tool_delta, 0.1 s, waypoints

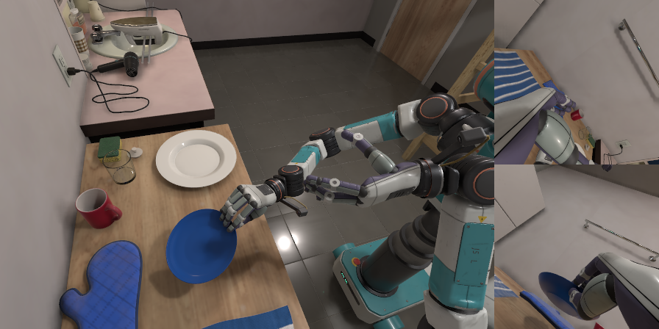R -2 558 305, -68 46 -56, -36 -89 -29, 0, tips 18 47 117, 22 59 122, 4 57 122, -13 57 119, -27 57 107. L 164 318 310, -74 3 68, 64 -31 71, 93, tips 15 10 122, 21 -103 119, 4 -105 123, -13 -106 119, -28 -101 98. Camera 672, 5 74 67, 100 -6 0

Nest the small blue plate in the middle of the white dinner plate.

R501500498500500500501t501523485i498476490m501491495r500497499l499501501 L500500500
